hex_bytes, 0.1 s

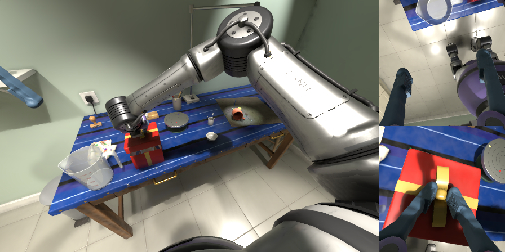R -208 353 400, -16 79 59, 94 -6 34, 16. L -346 114 191, 0 100 0, 92 0 39, 100. Camera 521, 0 64 77, 100 0 0

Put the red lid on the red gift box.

7DC7FC82480C8107E7FFF800800800800800800000
